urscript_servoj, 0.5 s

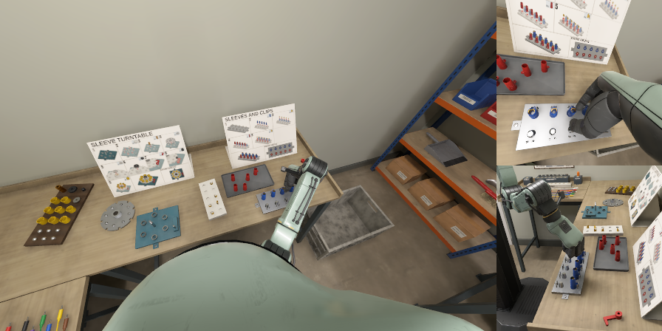R joints 47 20 93 17 -94 -10, 507 -339 107, -12 30 -95, 86 -45 -25, 11, tips 19 34 148, 21 77 150, 8 52 89, -13 49 79. Torso joints 761. Base. Head -17 52. Camera 102 -22 884, 59 -18 -79, -29 -96 0
servoj([0.8261, 0.3412, 1.6249, 0.2888, -1.6367, -0.1796])
rq_move(231)
set_thumb([0.019, 0.034, 0.148])
set_index([0.021, 0.077, 0.150])
set_middle([0.008, 0.052, 0.089])
set_ring([-0.013, 0.049, 0.079])
set_torso([0.761])
set_base([0.000, 0.000, 0.0000])
set_head([-0.2980, 0.9076])

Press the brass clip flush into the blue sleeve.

servoj([0.8190, 0.3348, 1.6114, 0.2715, -1.6301, -0.1439])
rq_move(234)
set_thumb([0.019, 0.035, 0.148])
set_middle([0.008, 0.053, 0.090])
set_ring([-0.013, 0.048, 0.080])
set_base([0.000, 0.000, -0.0004])
